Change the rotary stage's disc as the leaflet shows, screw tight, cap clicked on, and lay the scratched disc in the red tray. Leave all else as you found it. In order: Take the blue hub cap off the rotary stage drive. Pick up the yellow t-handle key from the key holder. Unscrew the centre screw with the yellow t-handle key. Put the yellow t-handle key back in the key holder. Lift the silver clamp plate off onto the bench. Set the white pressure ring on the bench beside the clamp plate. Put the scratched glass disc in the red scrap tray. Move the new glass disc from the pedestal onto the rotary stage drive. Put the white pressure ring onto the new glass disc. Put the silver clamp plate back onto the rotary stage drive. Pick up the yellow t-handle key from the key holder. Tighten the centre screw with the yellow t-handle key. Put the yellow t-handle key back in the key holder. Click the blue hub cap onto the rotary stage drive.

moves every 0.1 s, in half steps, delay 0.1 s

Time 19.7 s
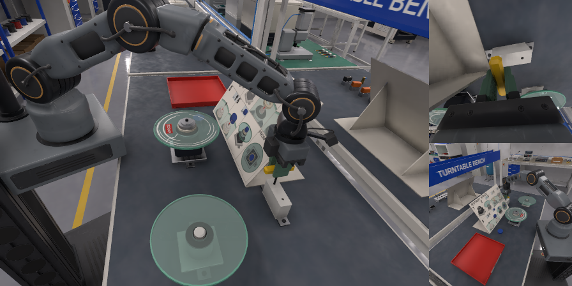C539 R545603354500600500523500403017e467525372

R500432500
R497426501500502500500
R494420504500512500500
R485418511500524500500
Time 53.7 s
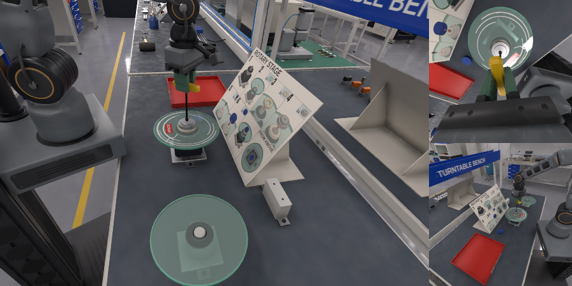C539 R483571397500600500464500407017e407484389

R500500496497398501500
R501500496497396501500
R501500496497396501500
R501500496497398501500
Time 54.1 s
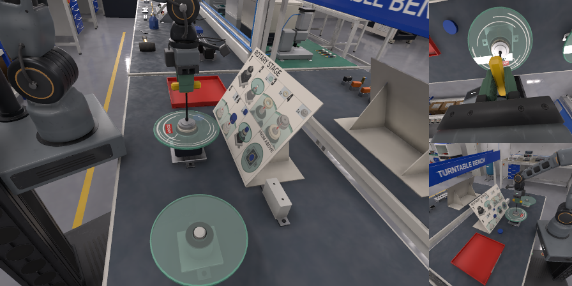C539 R483571397500600500538500407017e407484389

R501500496497396501500
R503500497497396501500
R503500499497396501500
R503500499498396499500
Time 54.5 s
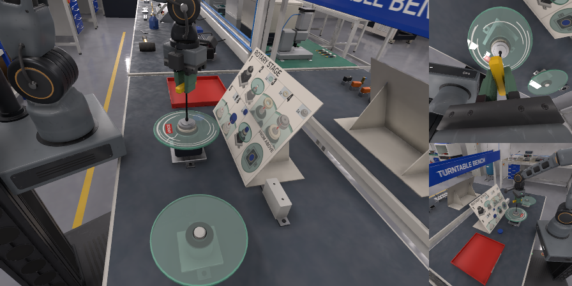C539 R484571396500600500591500460017e408484389

R503500499500398500500
R503500499500396500500
R502500501498398499500
R502500501498396499500
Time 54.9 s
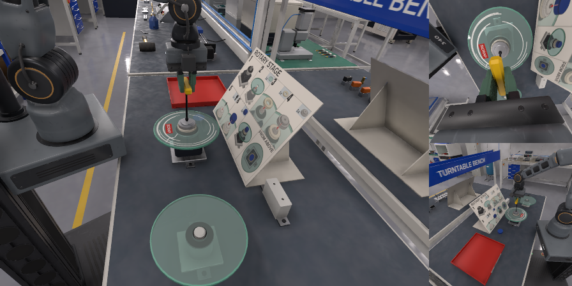C539 R484571396500600500594500534017e408484389

R502500501497396501500
R504500501499396502500
R501500503500396500500
R501500503500404500500
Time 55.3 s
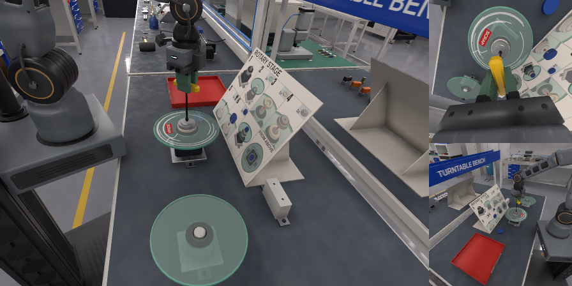C539 R484571397499600500545500590017e409484389

R499500502500438500500
hold
hold
R500500500500500500500
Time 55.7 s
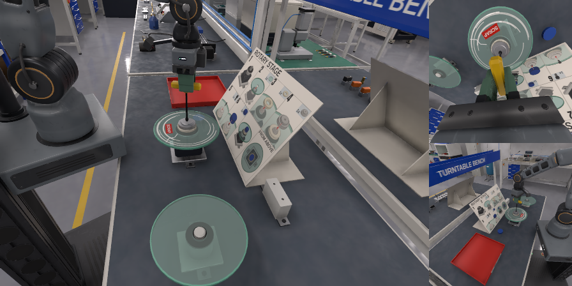C539 R484571397500600500509500600017e409484389

hold
R500498500
R500494500
R500486500501506498500
R500482500501516498500
R501488498500546500500
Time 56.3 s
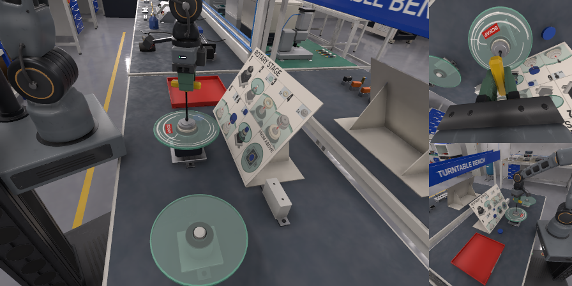C539 R484570397500600500511500599017e408484389

R501496498500574500500
R501500498500588500500
R499500497500590500500
R497500497502590501500
